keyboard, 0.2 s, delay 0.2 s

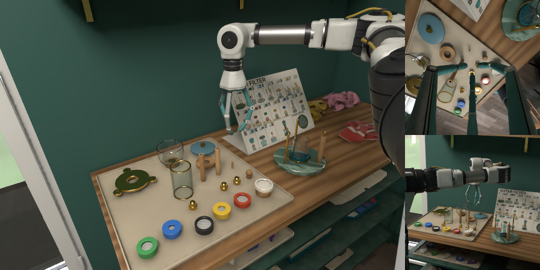R 83 387 760, 0 100 -1, 58 -1 -81, 29, tips 0 -21 199, 18 10 199, -18 10 199. Base. Camera 575, -3 47 88, 100 6 0

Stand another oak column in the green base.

> a9 f14 s1 x1
